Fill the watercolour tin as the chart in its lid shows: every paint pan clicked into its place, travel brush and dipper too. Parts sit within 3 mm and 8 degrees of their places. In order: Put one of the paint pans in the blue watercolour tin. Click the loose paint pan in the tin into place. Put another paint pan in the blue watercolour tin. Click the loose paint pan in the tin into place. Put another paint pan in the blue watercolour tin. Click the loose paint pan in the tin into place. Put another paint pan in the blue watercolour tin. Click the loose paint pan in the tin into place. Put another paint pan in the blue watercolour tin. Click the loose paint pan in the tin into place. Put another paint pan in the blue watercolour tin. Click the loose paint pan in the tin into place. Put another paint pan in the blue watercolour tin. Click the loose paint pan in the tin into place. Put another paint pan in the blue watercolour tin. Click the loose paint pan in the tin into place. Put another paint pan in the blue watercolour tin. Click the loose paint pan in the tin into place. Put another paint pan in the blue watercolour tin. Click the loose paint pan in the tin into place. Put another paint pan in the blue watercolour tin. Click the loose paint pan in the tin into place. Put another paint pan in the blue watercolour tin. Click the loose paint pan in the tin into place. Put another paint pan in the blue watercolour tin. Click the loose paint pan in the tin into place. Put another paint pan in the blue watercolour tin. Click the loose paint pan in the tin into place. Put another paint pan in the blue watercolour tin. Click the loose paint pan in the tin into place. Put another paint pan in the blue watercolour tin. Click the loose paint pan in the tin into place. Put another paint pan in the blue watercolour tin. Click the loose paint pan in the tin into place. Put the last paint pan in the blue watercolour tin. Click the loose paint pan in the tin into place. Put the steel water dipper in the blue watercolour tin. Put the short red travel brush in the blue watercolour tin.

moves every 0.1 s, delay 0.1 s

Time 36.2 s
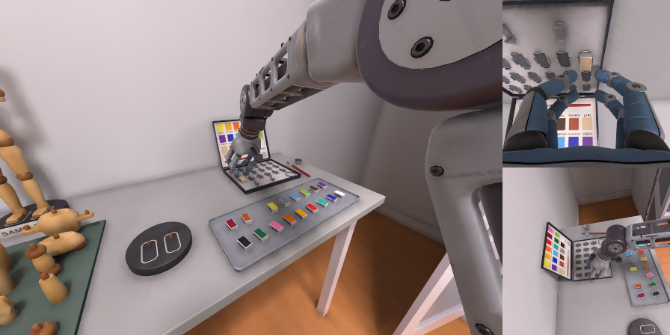C523 R489558390478590537414500449024t519480647i518520646m482520647r482480647e534485279 E518524

R510504506497500504500
R519509511495500507500
R517514510496500506500
R505515504
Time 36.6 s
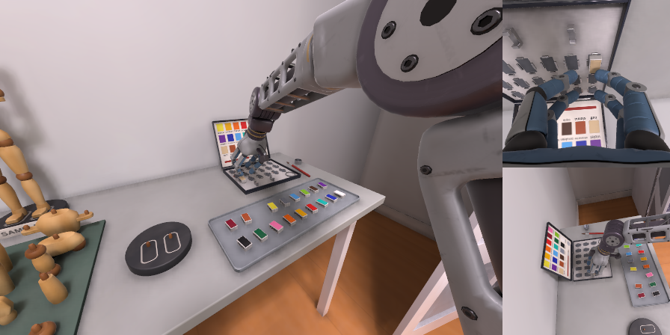C523 R494561393472590532414492449024t519480647i518520646m482520647r482480647e537487283 E518524

R499518501
R498521500
R499521500
R500519500499500499500i500502504
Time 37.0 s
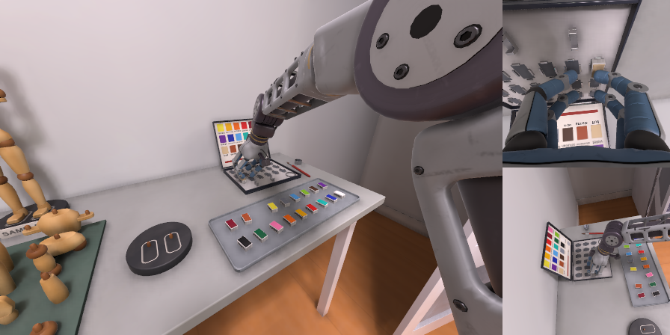C523 R493564393470590533414490449021t519480647i518517641m482520647r482480647e537487284 E518524

Ri500505507
Ri500506508
Ri500508509
Ri500510509
